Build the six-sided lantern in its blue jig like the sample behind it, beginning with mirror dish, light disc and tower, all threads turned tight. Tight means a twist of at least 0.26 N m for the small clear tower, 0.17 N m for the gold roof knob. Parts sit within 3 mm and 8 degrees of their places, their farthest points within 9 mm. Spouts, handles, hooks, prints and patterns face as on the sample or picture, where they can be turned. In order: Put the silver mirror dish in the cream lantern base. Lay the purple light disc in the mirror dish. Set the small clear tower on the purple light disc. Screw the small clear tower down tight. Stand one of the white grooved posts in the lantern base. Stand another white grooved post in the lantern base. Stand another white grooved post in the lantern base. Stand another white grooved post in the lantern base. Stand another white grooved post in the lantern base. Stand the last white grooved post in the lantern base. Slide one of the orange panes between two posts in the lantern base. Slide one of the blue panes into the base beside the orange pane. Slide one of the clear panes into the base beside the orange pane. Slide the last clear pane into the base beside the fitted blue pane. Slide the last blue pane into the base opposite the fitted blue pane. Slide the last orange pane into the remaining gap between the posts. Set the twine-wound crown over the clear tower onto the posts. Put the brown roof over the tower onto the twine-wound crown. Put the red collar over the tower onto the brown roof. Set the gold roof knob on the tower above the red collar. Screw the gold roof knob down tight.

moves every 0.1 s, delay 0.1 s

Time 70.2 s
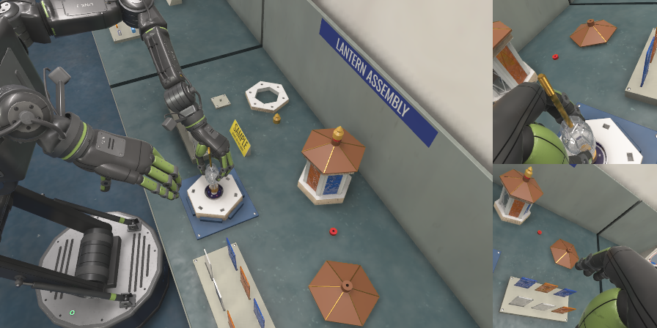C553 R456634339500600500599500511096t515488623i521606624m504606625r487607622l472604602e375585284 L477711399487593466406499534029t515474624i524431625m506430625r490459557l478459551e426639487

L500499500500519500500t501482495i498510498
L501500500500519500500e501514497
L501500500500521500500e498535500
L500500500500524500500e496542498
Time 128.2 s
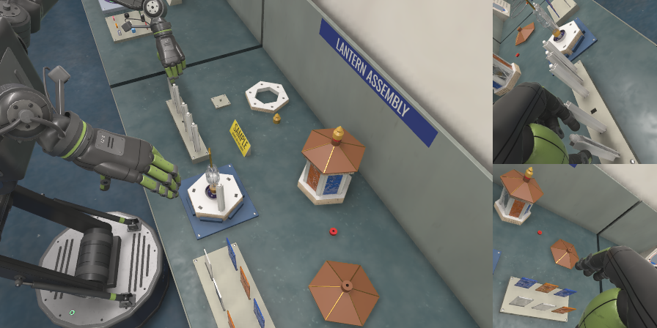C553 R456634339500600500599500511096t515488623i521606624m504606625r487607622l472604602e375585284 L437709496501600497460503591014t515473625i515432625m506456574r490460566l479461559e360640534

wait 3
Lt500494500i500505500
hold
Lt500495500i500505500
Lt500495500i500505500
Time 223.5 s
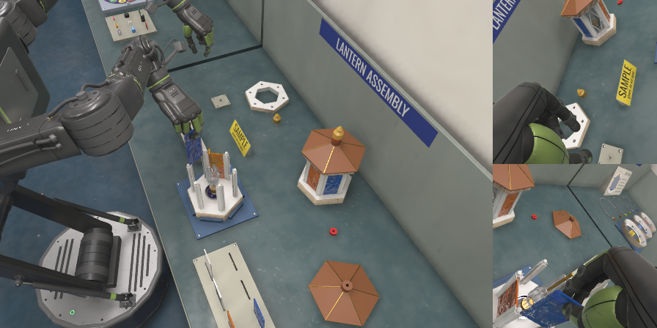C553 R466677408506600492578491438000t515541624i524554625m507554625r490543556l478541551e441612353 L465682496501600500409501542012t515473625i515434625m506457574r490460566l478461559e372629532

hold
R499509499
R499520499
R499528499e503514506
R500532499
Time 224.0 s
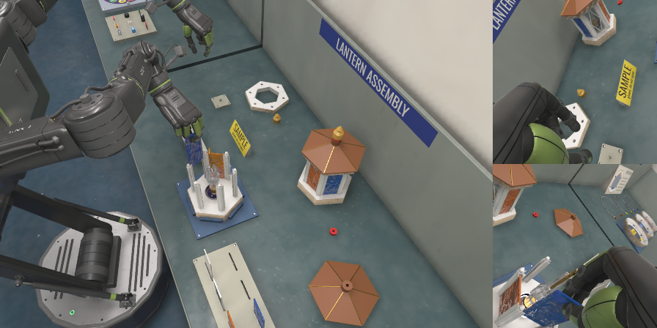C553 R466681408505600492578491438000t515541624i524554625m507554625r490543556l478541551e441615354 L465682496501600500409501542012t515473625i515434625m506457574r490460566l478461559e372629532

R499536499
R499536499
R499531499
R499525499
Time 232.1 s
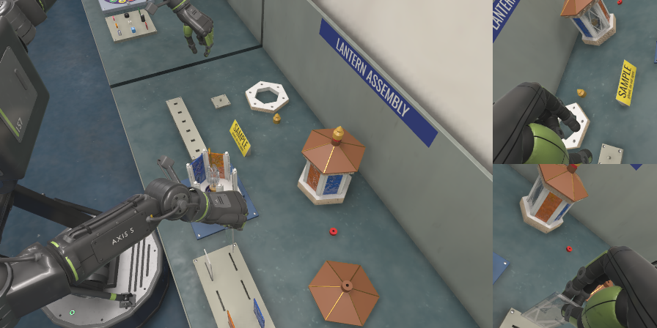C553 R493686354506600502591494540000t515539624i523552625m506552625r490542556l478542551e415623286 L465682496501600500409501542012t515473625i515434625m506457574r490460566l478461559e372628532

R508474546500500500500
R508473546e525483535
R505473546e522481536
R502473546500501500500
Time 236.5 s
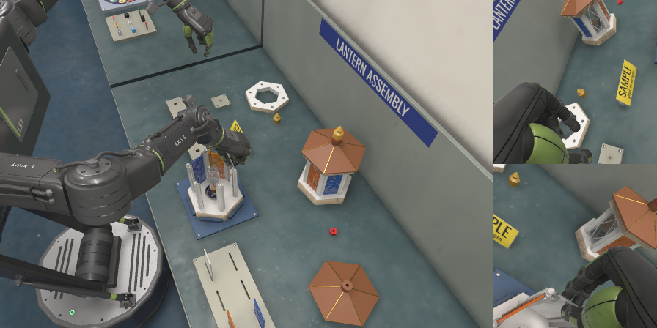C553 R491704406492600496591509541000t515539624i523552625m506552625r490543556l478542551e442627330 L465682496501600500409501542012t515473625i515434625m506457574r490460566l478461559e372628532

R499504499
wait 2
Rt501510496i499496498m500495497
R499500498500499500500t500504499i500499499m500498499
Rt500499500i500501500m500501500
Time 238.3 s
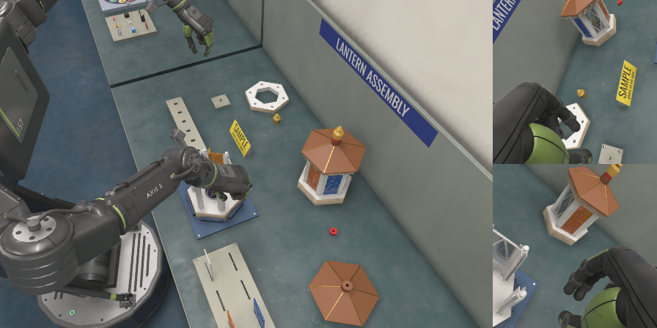C553 R492696371501600499591500541019t515530624i523563625m507564625r490541565l479539558e428624300 L465682496501600500409501542012t515473625i515434625m506457574r490460566l478461559e372629532

R477509449502500498500
R475511451502500497500
R476514456501500497500
R483516471
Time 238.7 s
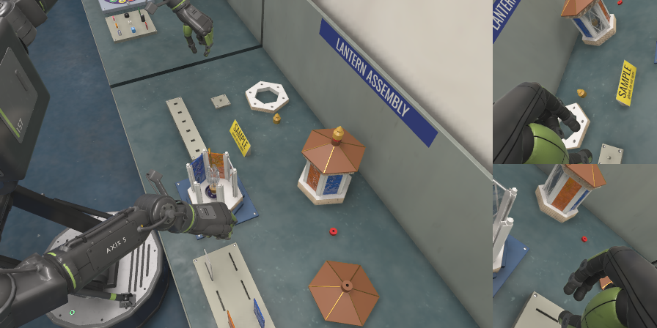C553 R482701349505600502591494542019t515530624i523563625m507564625r490540566l478539559e411628282 L465681496501600499409501542012t515473625i515434625m506457574r490460566l478461559e372629532

R491518486
R498511496500500500500
hold
hold
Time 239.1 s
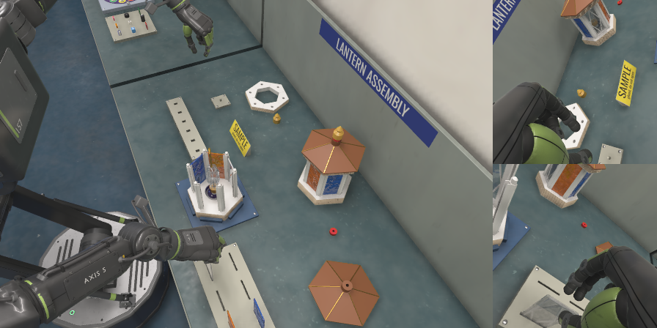C553 R478708341507600502591493542019t515530624i523563625m507564625r490540566l478539559e404632277 L465681496501600500409501542012t515473625i515434625m506457574r490460566l478461559e372629532

hold
hold
hold
hold
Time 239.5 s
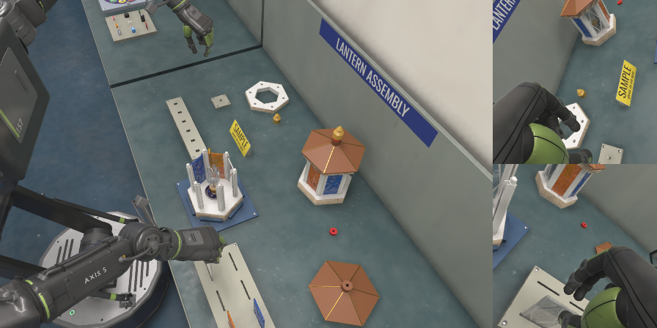C553 R478708341507600502591493541019t515530624i523563625m507564625r490540566l478539559e404632277 L465681496501600500409501542012t515473625i515434625m506457574r490460566l478461559e372629532

hold
R499499501
hold
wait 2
R500506500
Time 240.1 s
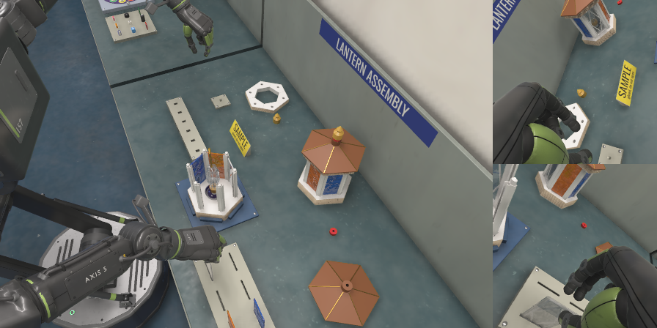C553 R478708341507600502591493541019t515530624i523563625m507564625r490540566l478539559e404632277 L465682496501600500409501542012t515473625i515434625m506457574r490460566l478461559e372629532

R501512500
R501513500
R500511500e505503504
R499507500e504500502
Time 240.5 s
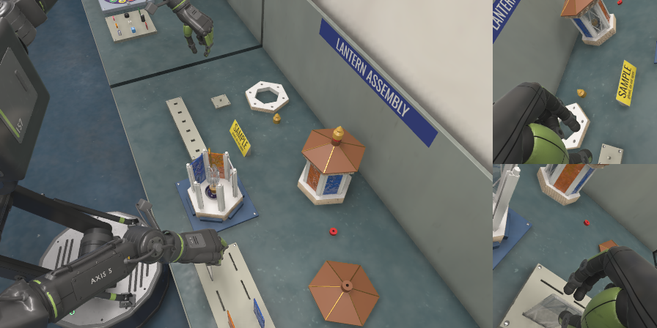C553 R479713341506600502591493541019t515530624i523563625m507564625r490540566l478539559e406634278 L465682496501600500409501542012t515473625i515434625m506457574r490460566l478461559e372629532

hold
hold
hold
Rt500505500i500496500m500496500
hold
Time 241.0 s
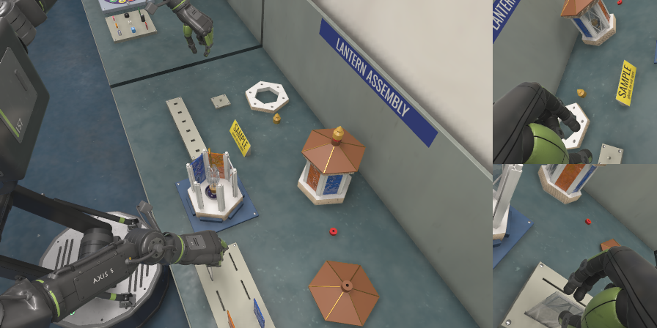C553 R479714341507600502591493541018t515530624i523563625m507564625r490540566l478539559e407634279 L465682496501600500409501542012t515473625i515434625m506457574r490460566l478461559e372628532

Ri500496500m500496500
Rt500504500i500496500m500496500
Rt500504500i500496500m500496500
Rt500504500i500496500m500495500
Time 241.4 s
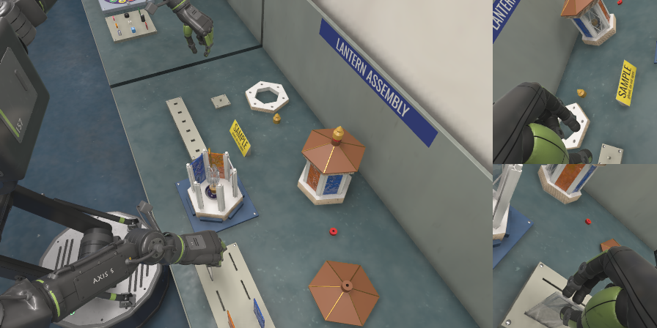C553 R479714341507600502591493541007t515536624i523558625m507558625r490540566l478539559e407634279 L465682496501600500409501542012t515473625i515434625m506457574r490460566l478461559e372628532

Rt500504500i500496500m500495500
Rt500504500i500496500m500495500
R499494500t500501500m499500500
R499486500t500506498i499498499m499498499
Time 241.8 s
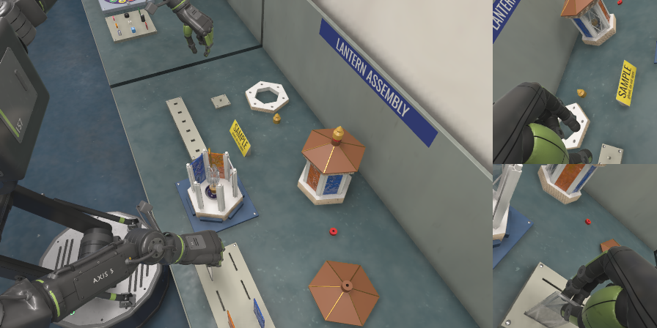C553 R479714341507600502591493541000t515538625i524554626m507554626r490540566l478539559e407634279 L465682496501600500409501542012t515473625i515434625m506457574r490460566l478461559e372628532

R498478502t501512495i499497498m499496497r500500497l501501498
R496474506t501515494i499495497m500493496
R492471515r500500497l501500497
R486468527i498493498r500500497l500500498
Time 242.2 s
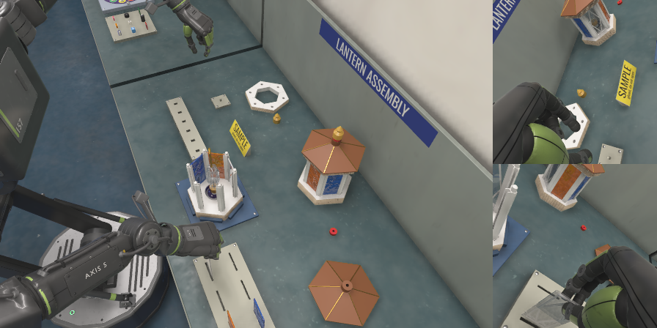C553 R478704343507600502591493541000t515541624i524554625m506554625r490540563l479540557e405631278 L465681496501600500409501542012t515473625i515434625m506457574r490460566l478461559e372628532

R483468535500501499500i498493498l500500498e510488507
R481469538r500500497l500500498
R481470539
R481469539r500501497l500501498
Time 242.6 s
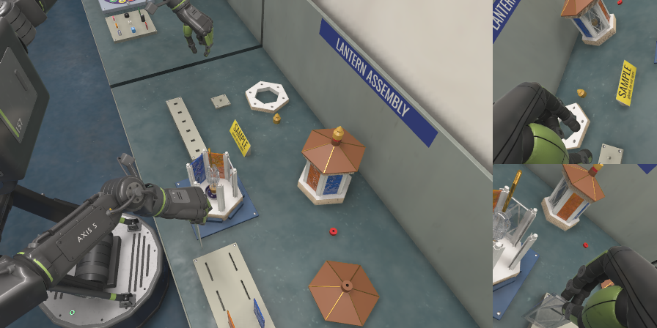C553 R471691359508600502591492540000t515541624i523554625m507554625r490540560l479540555e408626280 L465682496501600500409501542012t515473625i515434625m506457574r490460566l478461559e372628532

R481469539e521482519
R480470538501501500500r500501498l500501498e522479525
R481470539e522477527
R484469540t501512496r499501499l500501498e523478533
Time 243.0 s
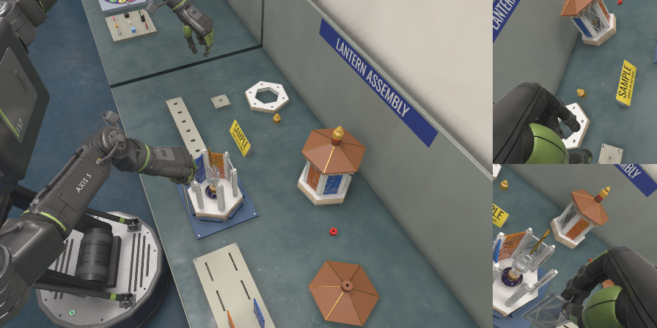C553 R462678376508600503591491539000t515541624i523554625m507554625r490541557l478541552e418619289 L465682496501600500409501542012t515473625i515434625m506457574r490460566l478461559e372629532

R494473538500500499500e521479534
R510479535e519482534
R516491526i499493497r500501499
R511507512
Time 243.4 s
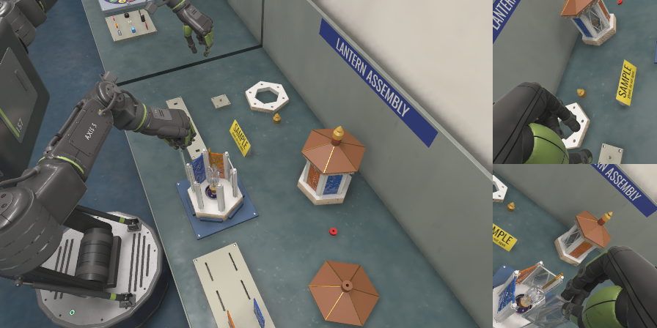C553 R463667393509600503591490539000t515541624i523554625m507554625r490542557l478542551e427610303 L465681496501600500409501542012t515473625i515434625m506457574r490460566l478461559e372629532

R504513502
R501506498
hold
R499499499
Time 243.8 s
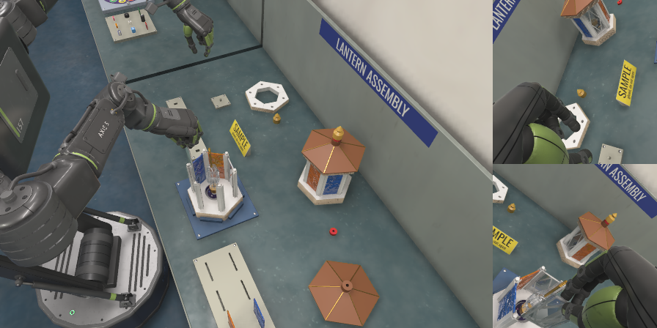C553 R465671395509600503591491539000t515541624i524554625m507554625r490542556l478542551e430611307 L465682496501600500409501542012t515473625i515434625m506457574r490460566l478461559e372629532

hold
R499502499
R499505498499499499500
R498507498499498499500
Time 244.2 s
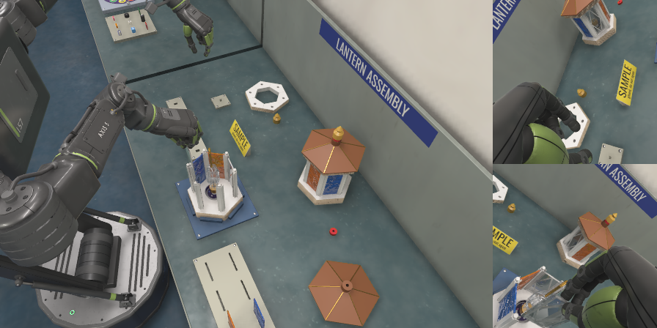C553 R465672395509600503591490540000t515541624i524554625m507554625r490542556l478542551e430612307 L465682496501600499409501542012t515473625i515434625m506457574r490460566l478461559e372629532

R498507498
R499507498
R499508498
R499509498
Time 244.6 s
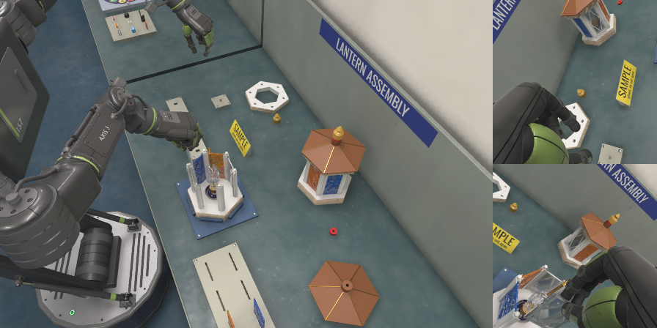C553 R465674395511599503590489541000t515541624i524554625m507554624r490542556l478542551e431613307 L465681496501600499409501542012t515473625i515434625m506457574r490460566l478461559e372629532

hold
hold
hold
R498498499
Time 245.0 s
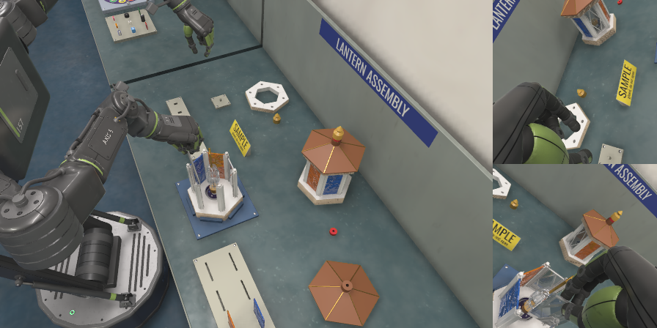C553 R465677394510600502591490541000t515540624i524553625m507554625r490542556l478542551e431615307 L465682496500600500409501542012t515473625i515434625m506457574r490460566l478461559e372629532

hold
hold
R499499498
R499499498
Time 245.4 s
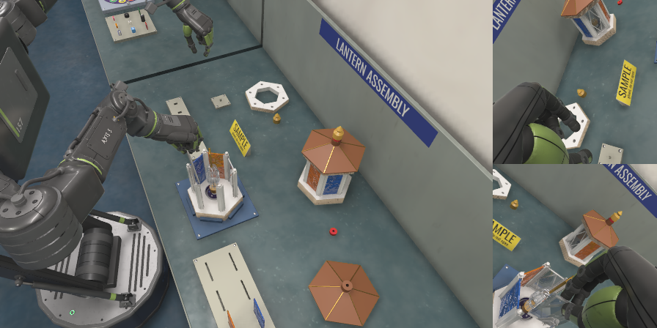C553 R465676395510599502591490541000t515540624i524553625m507554625r490542556l478542551e431614307 L465682496501600499409501542012t515473625i515434625m506457574r490460566l478461559e372629532

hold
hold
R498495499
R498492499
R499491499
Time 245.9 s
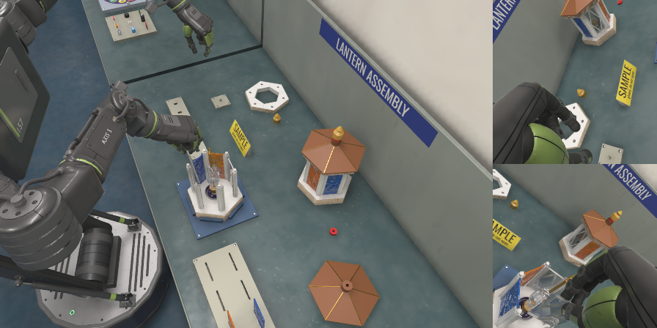C553 R465676394510599502591490541000t515540624i524553625m507554625r490542556l478542551e431614307 L465682496501600500409501542012t515473625i515434625m506457574r490460566l478461559e372629532

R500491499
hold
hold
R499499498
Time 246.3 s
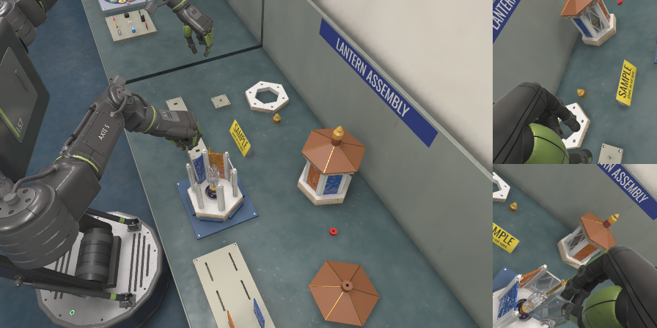C553 R465673395510599502591490541000t515540624i524553625m507554625r490542556l478542551e430613307 L465682496501600500409501542012t515473625i515434625m506457574r490460566l478461559e372629532

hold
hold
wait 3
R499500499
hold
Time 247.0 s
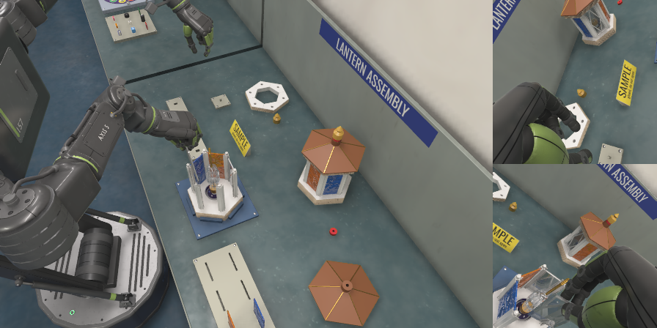C553 R465673394510599502591490541000t515540624i524553625m507554625r490542556l478542551e430613307 L465682496501600500409501542012t515473625i515434625m506457574r490460566l478461559e372629532

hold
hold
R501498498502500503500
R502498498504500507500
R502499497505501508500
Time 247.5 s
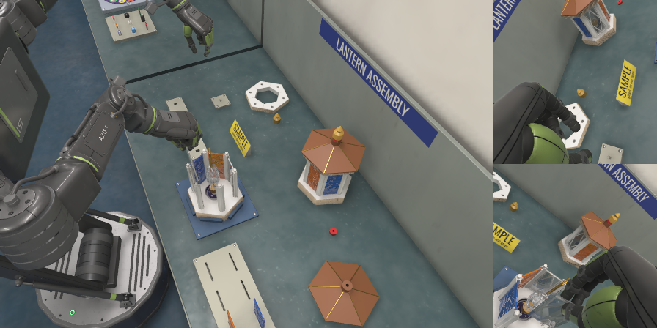C553 R465673394508600503591491541000t515540624i524553625m507554625r490542556l478542551e430613306 L465682496501600499409501542012t515473625i515434625m506457574r490460566l478461559e372629532

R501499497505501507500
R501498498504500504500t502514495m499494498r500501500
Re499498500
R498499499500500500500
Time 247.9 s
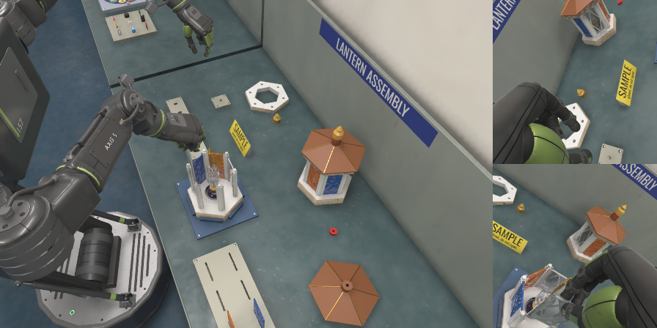C553 R466673394498600510592498540000t515540624i524553625m507554625r490543556l478542551e429615303 L465682496501600500409501542012t515473625i515434625m506457574r490460566l478461559e372629532

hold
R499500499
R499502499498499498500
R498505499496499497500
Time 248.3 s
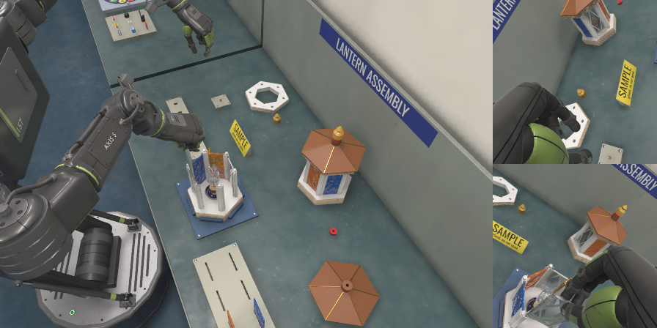C553 R466673394498600510592498540000t516540624i524553625m506553625r490543556l478542551e429614304 L465682496501600499409501542012t515473625i515434625m506457574r490460566l478461559e372629532

R498506499
R499506499
hold
hold
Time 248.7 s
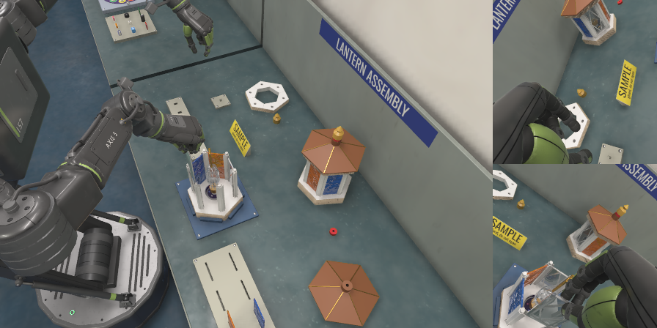C553 R466676394500600506591497541000t516540624i524553625m506553625r490543556l478542551e430614305 L465682496501600499409501542012t515473625i515434625m506457574r490460566l478461559e372629532

hold
R499509499
R499520500
R499529500
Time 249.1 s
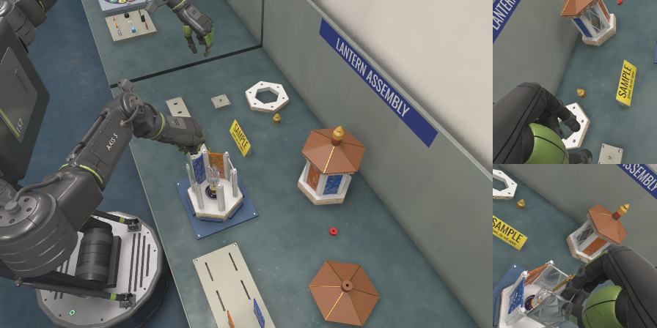C553 R466677394501600506591497541000t516540624i524553625m506553625r490543556l478542551e430616305 L465682496501600500409501542012t515473625i515434625m506457574r490460566l478461559e372629532

R500533500e507518506
R499536499e506517505
R499535499
R499531499
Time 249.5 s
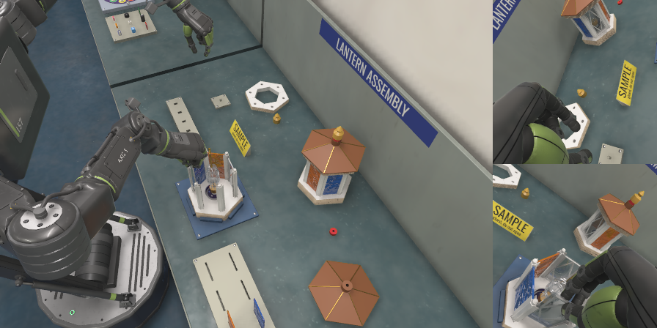C553 R466692394500600506591497541000t516540624i524553625m506553625r490543556l478542551e433623307 L465682496501600500409501542012t515473625i515434625m506457574r490460566l478461559e372628532

R499525499
R499517499
R499510499
R499504499
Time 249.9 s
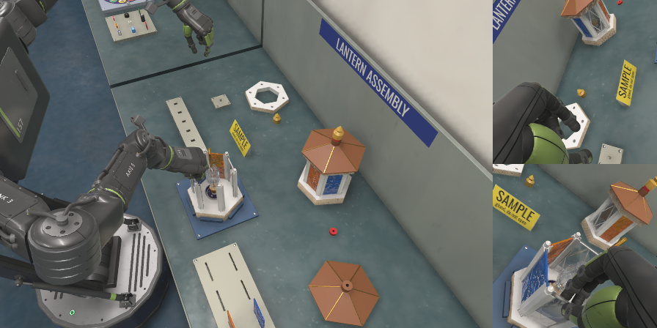C553 R466703395500600506591497541000t516540624i524553625m506553625r490543556l478542551e434631308 L465682496501600500409501542012t515473625i515434625m506457574r490460566l478461559e372629532

hold
hold
hold
R499501498t500507498i499497499m500497499
Rt500501500i500500501m500499500
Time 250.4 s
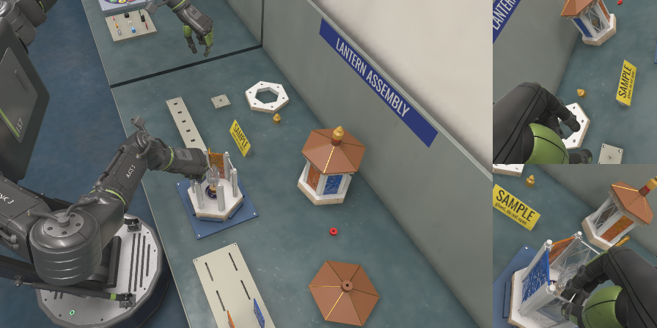C553 R466704395501600507591496541000t516540624i524553625m506553625r490543556l478542551e434631308 L465682496501600499409501542012t515473625i515434625m506457574r490460566l478461559e372629532

R499501499t500498500i500502500m500502500
R499499499t500496500i500504500m500504500
R499491498t500492500i501511500m500510500r500499502l500499501
R499481497t500492500i500509500r500498505l501497503
R501473491t500495500i500504500m500505500r500499504l501498505e494481493
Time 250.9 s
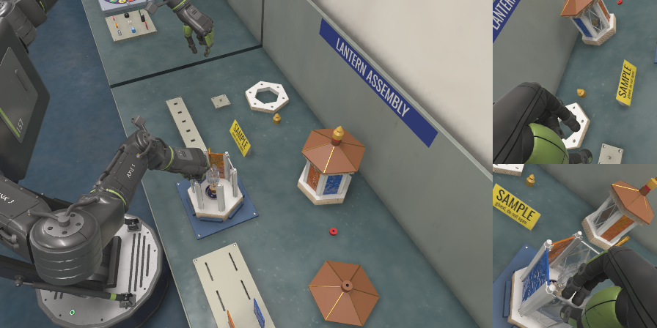C553 R466703395501600506591497541008t515535625i524559625m507558625r490543557l478541551e434631308 L465682496500600500409501542012t515473625i515434625m506457574r490460566l478461559e372629532

R504470482500500499500r500497504
R508478467499500499500r500498504l500500502
R511490455499500499500l500500502
R513499450r500500502e472500465
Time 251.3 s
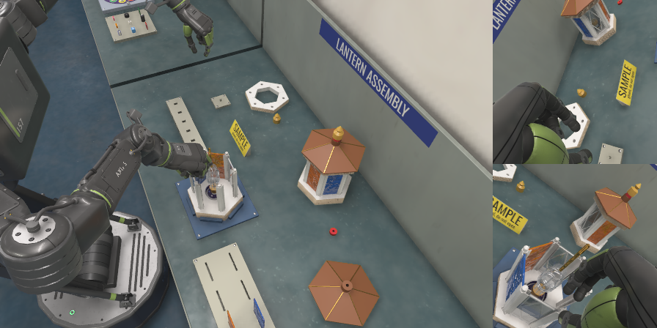C553 R468692387502600505591496541018t515530625i524563625m507563625r490540562l479539556e429624300 L465682496501600499409501542012t515473625i515434625m506457574r490460566l478461559e372629532

R514504449500500499500r500500502l500500502e472502469
R515506450e473504473
R515506451499500499500r500501501l501500502e474504476
R518506452r500501501e478505482
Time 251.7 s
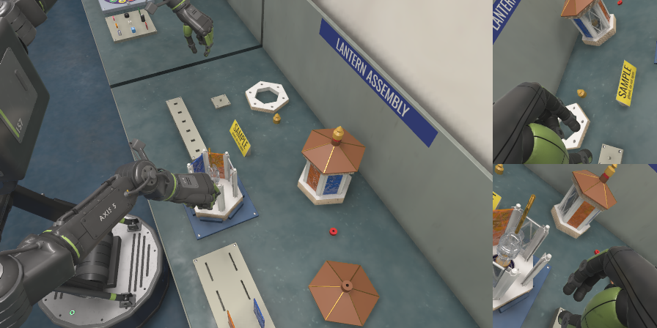C553 R474693364503600505591495541018t515530625i524563625m507563625r490539565l478539558e416625286 L465681496501600500409501542012t515473625i515434625m506457574r490460566l478461559e372628532

R521506453499500499500e482504486
R524506455e488503491
R527506456499500499500e493501495
R529506458499500498500e500501500
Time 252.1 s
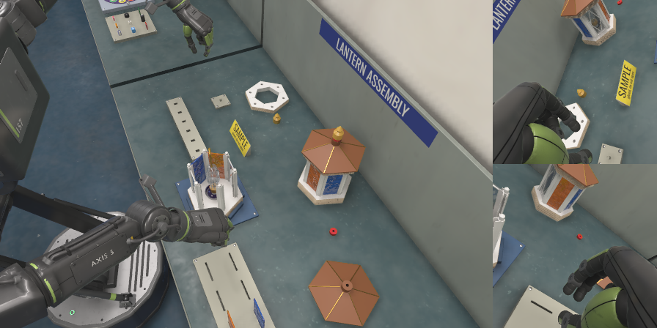C553 R484696344504600504591495541018t515530625i524563625m507563625r490540566l479539559e408626280 L465681496501600500409501542012t515473625i515434625m506457574r490460566l478461559e372628532

R531505460
R532505461
R532507461499500499500
R531509462
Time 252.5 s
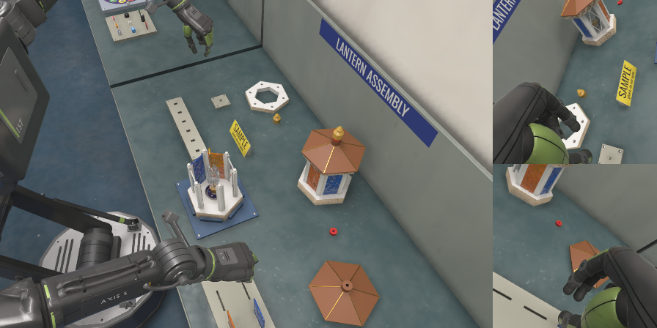C553 R497700325505600503591494541018t515530625i524563625m507563625r490540566l479539559e409628280 L465681496501600500409501542012t515473625i515434625m506457574r490460566l478461559e372629532

R528511465499499498500
R518514477
R508515489
R502509497
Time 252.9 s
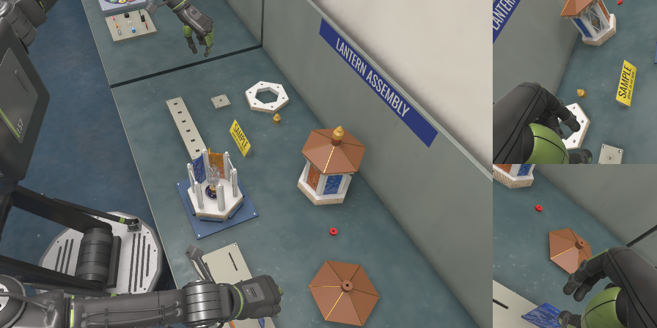C553 R509705311506600503591494542018t515530625i524563625m507563625r490540566l479539559e414635284 L465682495501600500409501542012t515473625i515434625m506457574r490460566l478461559e372629532

R499502499
hold
hold
hold
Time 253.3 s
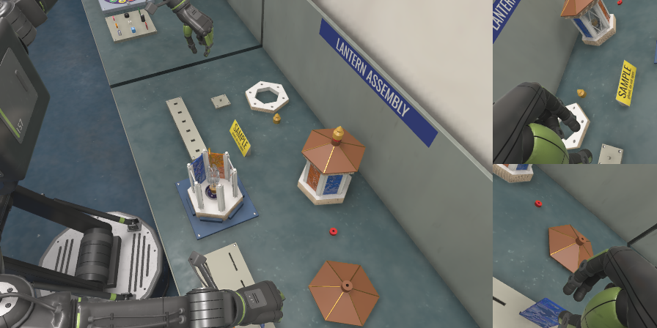C553 R510708311506600503590493542018t515530625i524563625m507563625r490540566l479539559e415637285 L465681496501600500409501542012t515473625i515434625m506457574r490460566l478461559e372629532

hold
R499499501
R499498502
hold
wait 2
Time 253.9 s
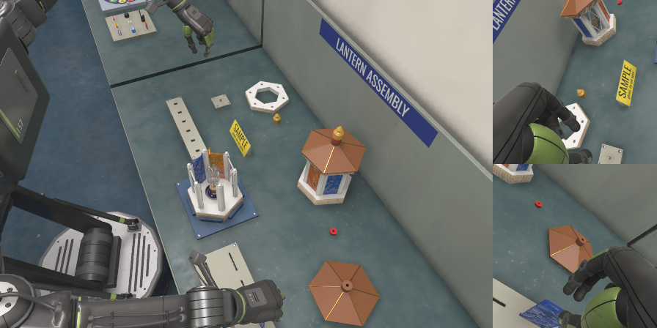C553 R510708311506600503590493542018t515530625i524563625m507563625r490540566l479539559e415636285 L465681496501600500409501542012t515473625i515434625m506457574r490460566l478461559e372629532

R498505499
R498512499
R498514499
R498511500
